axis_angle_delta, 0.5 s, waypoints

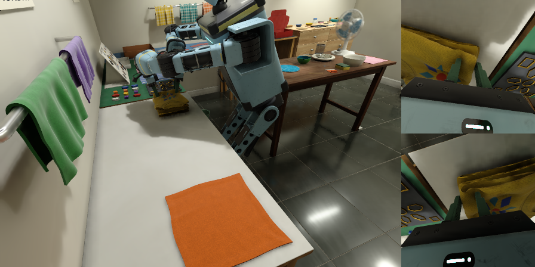R 347 -162 854, 21 4 -98, -17 98 0, 33. L 467 -141 853, -22 -3 -98, 17 -99 0, 33. Base. Camera 375 1073 1349, -11 -82 -56, -98 17 -5

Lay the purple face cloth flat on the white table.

right position: 0.1 -0.6 0.8; rotation: -0.44 0.06 -0.90 0.3; gripper: 4.0
left position: 0.1 -0.4 0.8; rotation: -0.37 0.88 -0.28 0.4; gripper: 4.0
base: 0.0 0.0 0.0
